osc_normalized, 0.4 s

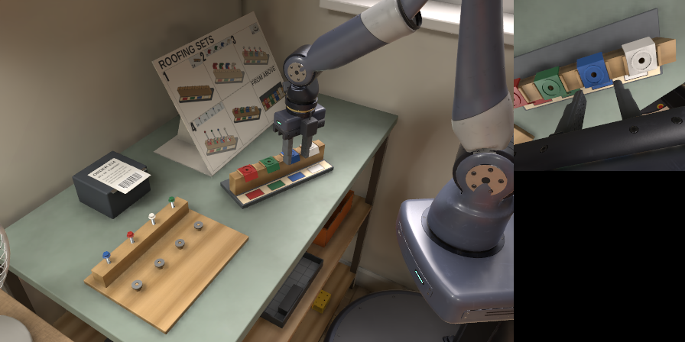R 383 -207 75, 1 0 -100, -88 -47 -1, 41. Base. Camera 554 616 672, -8 -79 -61, -100 9 1

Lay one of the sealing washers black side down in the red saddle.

[0.357, 0.257, 0.161, -0.001, -0.002, 0.012, 0.49, 0.000, 0.000, 0.000]
